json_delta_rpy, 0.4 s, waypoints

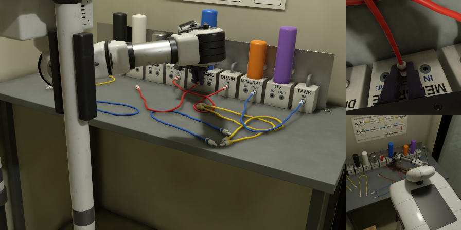R 874 -55 48, 46 0 -89, -1 100 0, 12. Base. Camera -470 -717 479, 81 47 -36, 51 -86 4

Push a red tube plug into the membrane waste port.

{"arm": {"position": {"x": -3.6, "y": -0.3, "z": -0.3}, "rotation": {"roll": 0.1, "pitch": -2.3, "yaw": -0.1}, "grip": 0.00}, "base": {"forward": 1.1, "left": 0.1, "turn_left": 0.0}}
